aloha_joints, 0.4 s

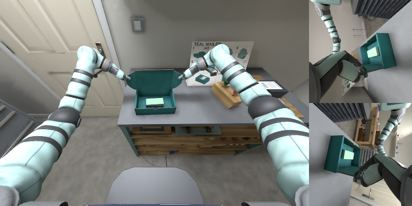R joints 65 42 -34 63 138 -97 -91, 602 -146 173, 49 42 -76, -65 76 0, 1, tips 11 26 104, 15 36 103, 5 43 105. L joints 57 28 -5 68 123 -119 -74, 593 151 175, 50 -40 -76, 62 78 0, 2, tips 13 -29 104, 17 -39 104, 4 -47 105. Torso joints 283. Base. Head 0 46. Camera 119 0 546, 63 0 -78, 0 -100 0
[0.989, 0.491, -0.096, 1.193, 2.149, -2.073, -1.297, 0.03, 0.013, -0.029, 0.104, 0.017, -0.039, 0.104, 0.004, -0.047, 0.105, 1.127, 0.729, -0.593, 1.101, 2.415, -1.698, -1.585, 0.01, 0.011, 0.026, 0.104, 0.015, 0.036, 0.103, 0.005, 0.043, 0.105, 0.283, 0.000, 0.000, 0.000, 0.001, 0.803]

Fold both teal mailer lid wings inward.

[0.805, 0.444, -0.063, 1.571, 1.779, -1.793, -1.075, 0.00, 0.017, -0.041, 0.100, 0.017, -0.033, 0.101, 0.003, -0.044, 0.104, 0.972, 0.825, -0.577, 1.495, 2.052, -1.274, -1.323, 0.00, 0.014, 0.041, 0.099, 0.016, 0.028, 0.100, 0.004, 0.035, 0.101, 0.283, 0.000, 0.000, 0.000, 0.003, 0.803]
